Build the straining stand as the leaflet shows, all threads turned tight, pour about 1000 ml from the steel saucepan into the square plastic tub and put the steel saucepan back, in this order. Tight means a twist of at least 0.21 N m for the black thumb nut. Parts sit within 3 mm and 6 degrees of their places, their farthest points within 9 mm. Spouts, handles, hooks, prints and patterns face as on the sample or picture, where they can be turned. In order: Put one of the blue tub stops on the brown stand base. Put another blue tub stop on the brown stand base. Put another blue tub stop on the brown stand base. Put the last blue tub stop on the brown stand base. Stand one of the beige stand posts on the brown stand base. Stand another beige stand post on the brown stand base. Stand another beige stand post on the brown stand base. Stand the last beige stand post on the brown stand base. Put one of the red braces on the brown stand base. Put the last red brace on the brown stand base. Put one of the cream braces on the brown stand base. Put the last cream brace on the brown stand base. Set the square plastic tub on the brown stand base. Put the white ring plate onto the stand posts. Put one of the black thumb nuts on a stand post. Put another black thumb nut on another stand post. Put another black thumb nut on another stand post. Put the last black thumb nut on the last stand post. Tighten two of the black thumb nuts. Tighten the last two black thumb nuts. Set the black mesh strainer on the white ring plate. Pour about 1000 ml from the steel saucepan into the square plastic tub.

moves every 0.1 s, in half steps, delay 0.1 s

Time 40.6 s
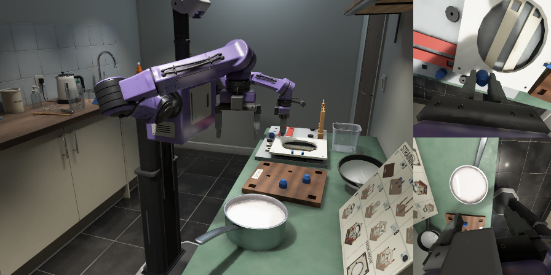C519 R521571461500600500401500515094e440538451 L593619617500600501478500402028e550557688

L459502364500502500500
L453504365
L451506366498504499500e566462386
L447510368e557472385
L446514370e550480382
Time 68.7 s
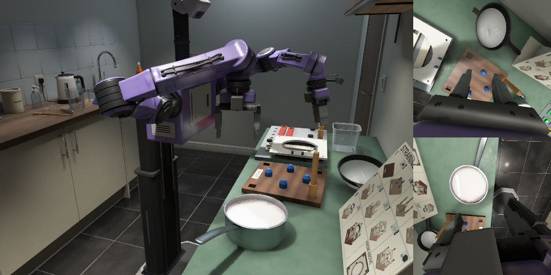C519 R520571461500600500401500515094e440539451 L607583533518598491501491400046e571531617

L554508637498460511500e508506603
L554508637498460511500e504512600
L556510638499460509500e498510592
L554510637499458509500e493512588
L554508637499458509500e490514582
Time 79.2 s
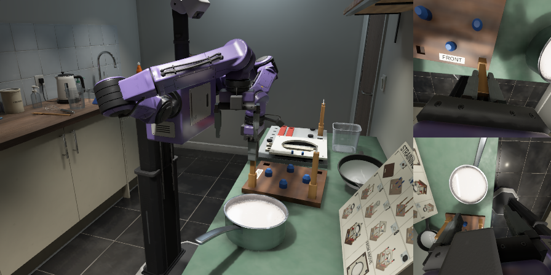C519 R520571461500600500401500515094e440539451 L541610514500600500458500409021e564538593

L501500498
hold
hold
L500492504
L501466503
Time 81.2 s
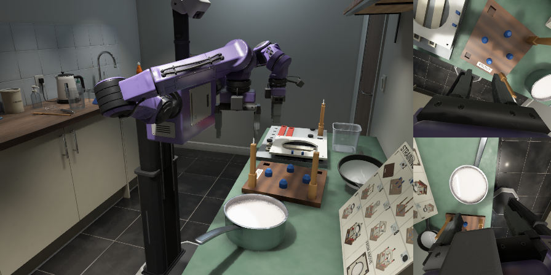C519 R520571461500600500401500515094e440539451 L569583547500600500495500400046e569524631

L591506613500464500500
L591506613501464498500
L591506613503464499500e489528588
L590506612503464499500
L591508613503464499500
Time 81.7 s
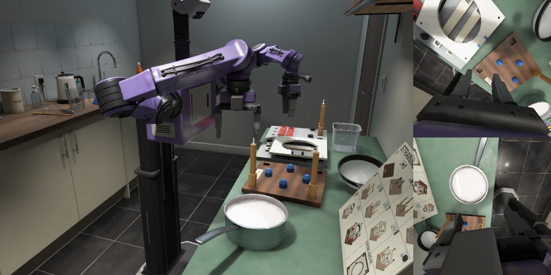C519 R520571461500600500401500515094e440539451 L585584568500600499519499402046e567528653

L591508613503464499500
L591508613500462500500
L591506613500462500500e483530553
L591506613501462498500e484532547
L591506613503464499500e488530537
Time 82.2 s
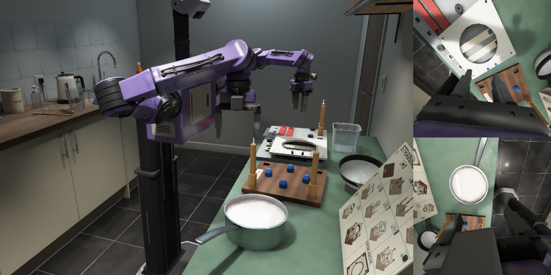C519 R520571461500600500401500515094e440539451 L605585594499600499546500411046e564534667

L591508613503464499500
L591506613503464499500
L590506612501464498500
L590506612501464498500
L590506612500464500500
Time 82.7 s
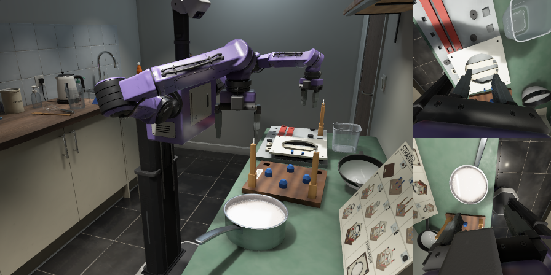C519 R521571461500600500401500515094e440539451 L623586617499600500567501426046e562539673

L591506613500464500500
L590506612501464498500e520510480
L590506612501464498500e524512470
L588508611501464498500
L587506608503464499500
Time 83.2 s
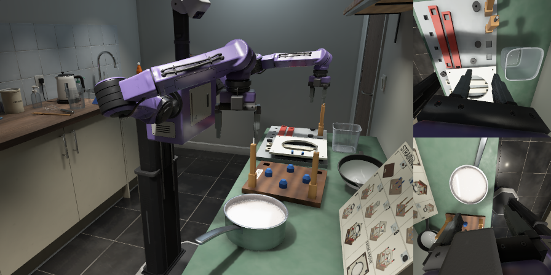C519 R521571461500600500401500515094e440539451 L641588640499600499584500445046e564541670

L577506595503470499500
L563504579504474498500
L544504554502482497500
L525502531
hold
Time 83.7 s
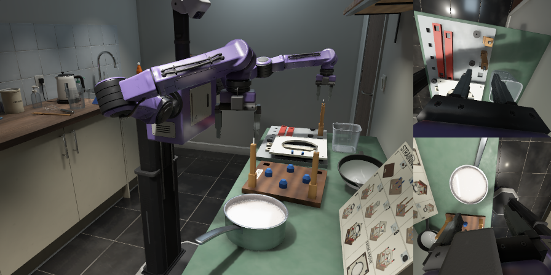C519 R521571461500600500401500515094e440539451 L655589658499600500593501463046e573544655

hold
hold
hold
L501522498
L501546498
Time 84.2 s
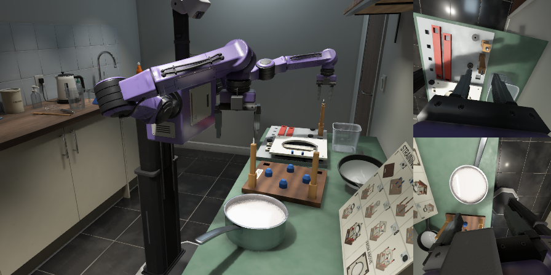C519 R520571461500600500401500515094e440539451 L657589660500600500594500465046e575546651

L498566499
L499570502
L499568502
L500566500
L500562500
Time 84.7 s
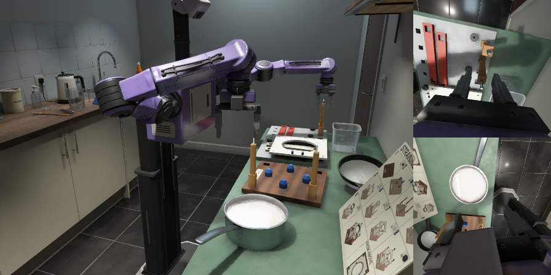C519 R521571461500600500401500515094e440539451 L657602660500600500594500465046e573549656

L498558499
L500540500
hold
hold
hold
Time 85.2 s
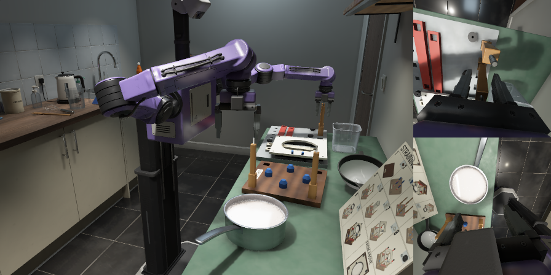C519 R521571461500600500401500515094e440539451 L657611660500600501594500465046e573552658

L500498500500500500460
L500500500500500500460
L500500500500500500460
hold
hold
hold
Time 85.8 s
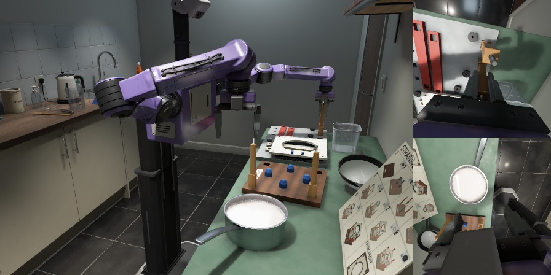C519 R520571461500600500401500515094e440539451 L657611660500600501594500465020e573552658

L500474500
L498450496
L491434477
L482440455e486470522
L470452421
L460462396500502500500
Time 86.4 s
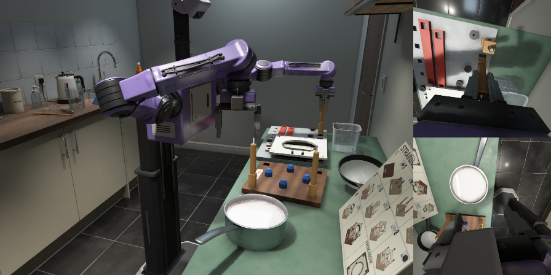C519 R521571461500600500401500515094e440539451 L656602658500600501594500465020e572548659

L453468377
L450472370499504502500
L448474367
L448478367e500478486
L448482367499502502500
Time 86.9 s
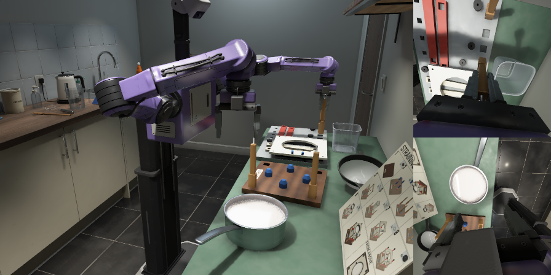C519 R520571461500600500401500515094e440538451 L648596634500600501593500464020e569541663

L450486368
L451488366498504499500
L449490365
L449494365e512480448
L448496367499502502500e513484439
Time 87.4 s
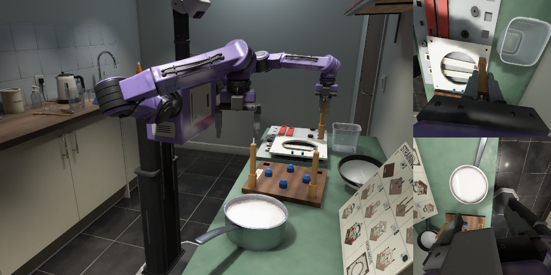C519 R521571461500600500401500515094e440538451 L638593607500600500593500462020e570536656

L450498368499504502500e513486432
L450502368e512486427
L450504368e510486421
L448508367500502500500e509490413
L448518369e506496409
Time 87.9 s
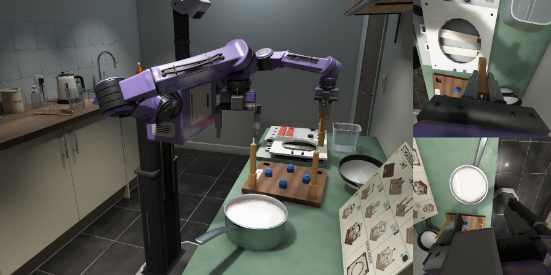C519 R521571461500600500401500515094e440538451 L627592579500600500592500461020e572533642

L450526370500504500500e503504407
L452536372e501512406
L453544377498504499500e500520407
L459546390
L465542411
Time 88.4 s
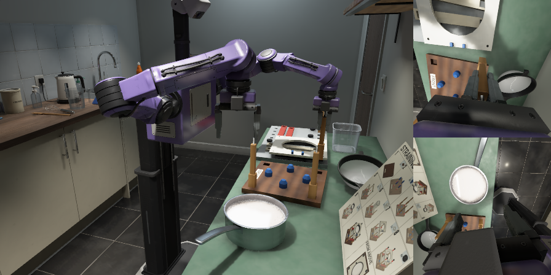C519 R521571461500600500401500515094e440538451 L617598552500600501591501459020e573534623

L477528443
L490514472
hold
hold
hold
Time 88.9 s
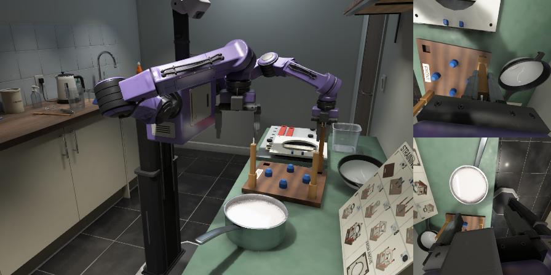C519 R520571460500600500401500515094e440539451 L613604540500600500591500458020e573536613

L500498500
hold
hold
L500498500
hold
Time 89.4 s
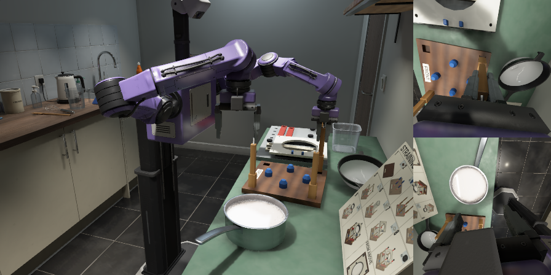C519 R520571461500600500401500515094e440539451 L613604540500600500591500458020e573536613

L500498500
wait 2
L499506502500502500500
L499512502
L499520502
L500522500
L500524500
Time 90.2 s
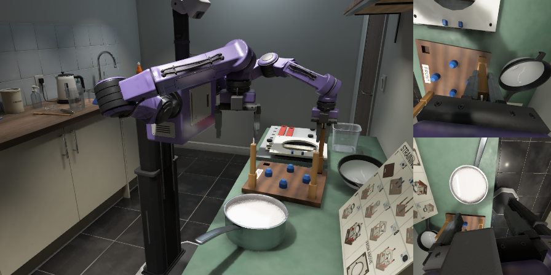C519 R520571461500600500401500515094e440539451 L613605540500600500590500457020e573537613

L500524500
hold
hold
L500514500
hold
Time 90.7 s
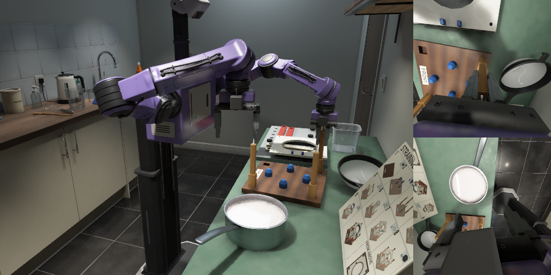C519 R520571461500600500401500515094e440539451 L613608540501600500590499457020e573538613

hold
hold
L500520500
L500526500
L500534500
L500536500
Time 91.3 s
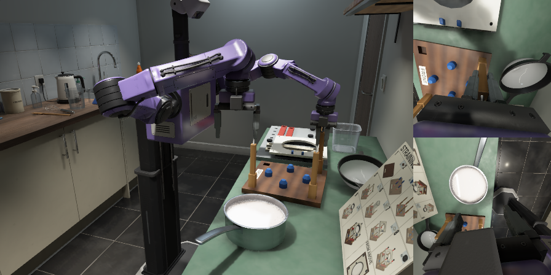C519 R520571461500600500401500515094e440539451 L613608540501600500590499457020e573538613

hold
hold
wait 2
L500512500
L500502500501500503526
hold
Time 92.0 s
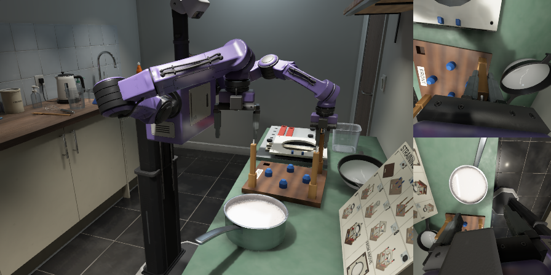C519 R520571461500600500401500515094e440539451 L613610540501600500591499457020e573539613

L500498500
hold
L499490502
L499464502e498490503
L502432501e494478506
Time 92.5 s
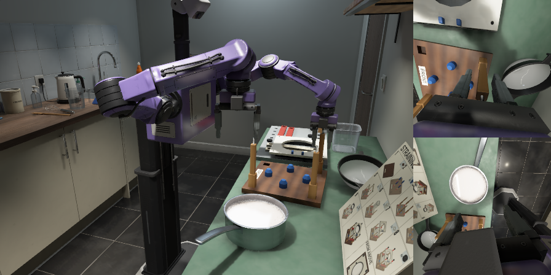C519 R520571461500600500401500515094e440539451 L613610540499600500591500457046e573539613

L503400499
L501384503
L505396515499494497500
L511422535499488497500
L527456569499476494500
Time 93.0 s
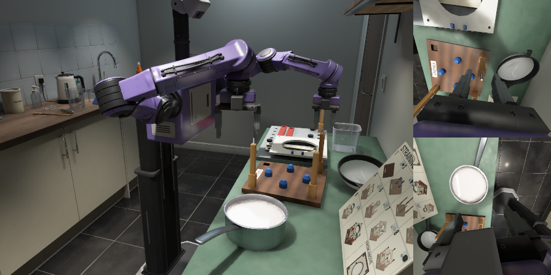C519 R520571461500600500401500515094e440538451 L613590541500600500591500459046e571532614

L540478600497466493500e503478588
L550490622495458492500e503484606
L552494633494454494500e500490612
L553494636494452494500e493492610
L552494638494452494500e488496607
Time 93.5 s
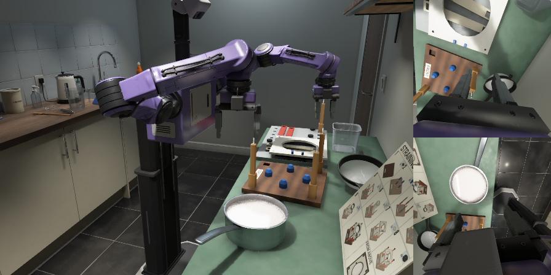C519 R521571461500600500401500515094e440539451 L622586563505600497598494483046e570527631

L551494635494452491500e484500602
L553494636493452493500e481506597
L553494636493452493500e478508590
L553494639492452495500e476514585
L553492636491452492500e475516579
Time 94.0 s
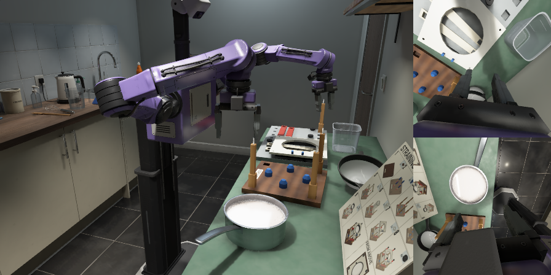C519 R520571461500600500401500515094e440539451 L632584591512599495598489518046e567527652

L554494637491452492500e475520572
L553494636490452494500e477522566
L553494636489452495500e478528560
L554494637489454495500e479526551
L553496636487454494500e481526545
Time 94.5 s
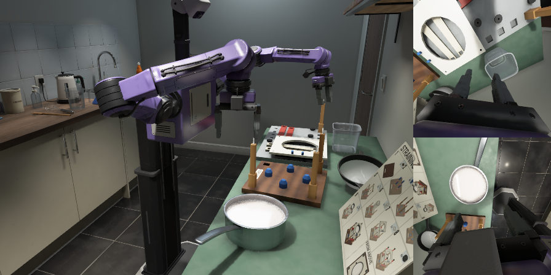C519 R520571461500600500401500515094e440538451 L643583619519598492585488551046e562531667

L554496637487454494500e483524537
L553498636487452494500e488524530
L553502636487452494500
L553506636484452495500
L552514633484454495500
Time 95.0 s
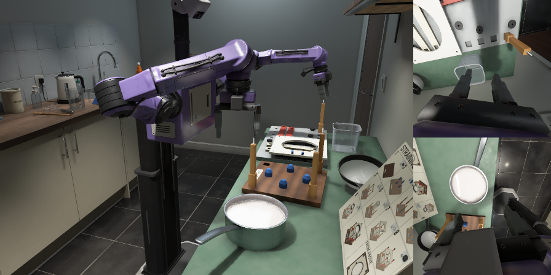C519 R520571461500600500401500515094e440539451 L654583647525596490563491577046e559536674

L550520630484454495500
L544528616486458496500
L538530596488464497500
L525522561492476497500
L514512530
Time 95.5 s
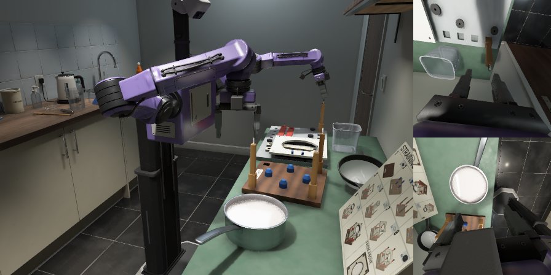C519 R520571461500600500401500515094e440539451 L663587672531594488538500593046e561541673

L505504508499496497500
hold
hold
hold
L500524500
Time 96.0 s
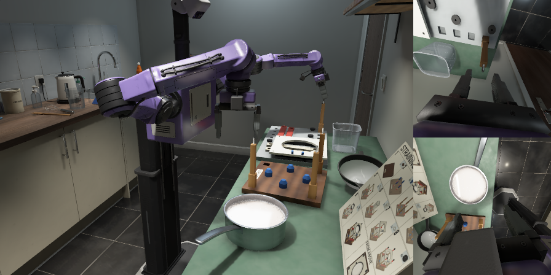C519 R520571461500600500401500515094e440539451 L664588674532594488535500594046e562542673

L501546498
L500566500
L501568498
L500568500
L500566500
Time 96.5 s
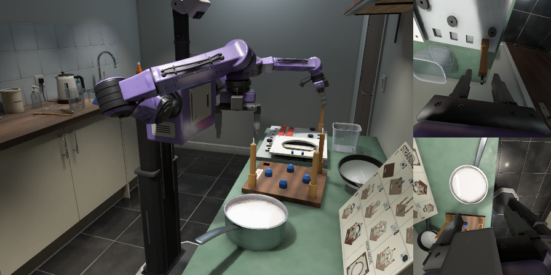C519 R521571461500600500401500515094e440539451 L664598674532594488535500594046e562544674

L500564500e504526505
L500558500
L500540500
L500522500
hold
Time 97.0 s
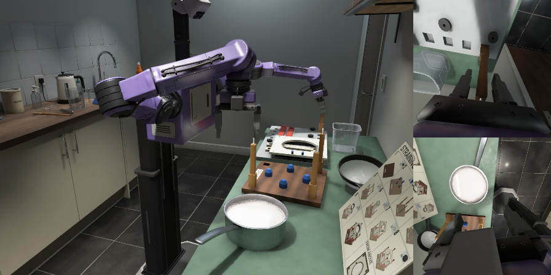C519 R521571461500600500401500515094e440539451 L664610674532594488535500594046e563549675

hold
hold
L500498500500500500460
L500500500500500500460
L500500500500500500465
hold
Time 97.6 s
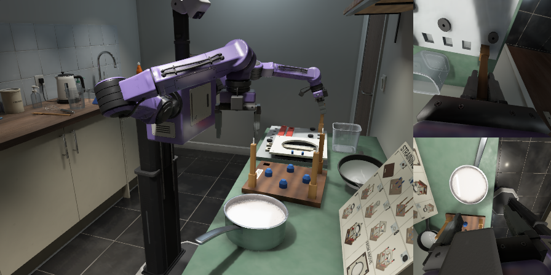C519 R521571461500600500401500515094e440539451 L664610674532594488535500594022e563549675

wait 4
L500502500
hold
hold
L500476500
L497452498
L486436484501506503500
L468442465502514504500
L444458440504526505500
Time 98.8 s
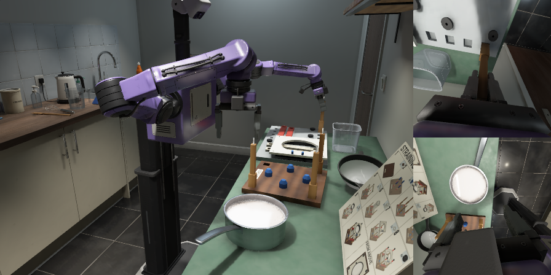C519 R521571461500600500401500515094e440539451 L664605673532594488535500594021e562547675

L424472418506534506500
L412480403506540506500e452512552
L405482396506544506500
L404482393506546506500
L403482392506546506500
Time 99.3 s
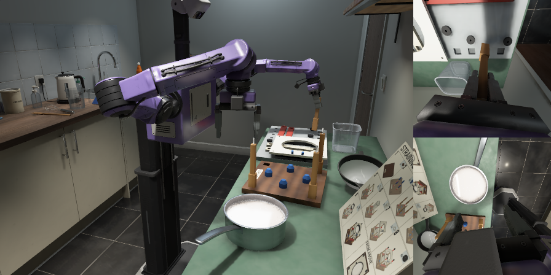C519 R521571461500600500401500515094e440538451 L650599657526595485555498583021e553547684

L403484392503546507500
L403484392503544507500
L403486392501544506500
L403486392501544506500
L403490392501546506500
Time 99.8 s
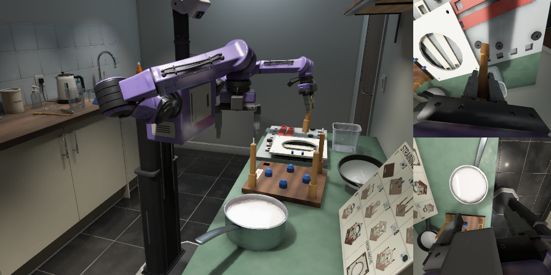C519 R521571461500600500401500515094e440538451 L630595635517597482578498562021e549549688

L403490392500546504500
L404492391500544504500
L402494390497544505500e514476483
L402496390497544505500e516470479
L404496391497544505500e522470474
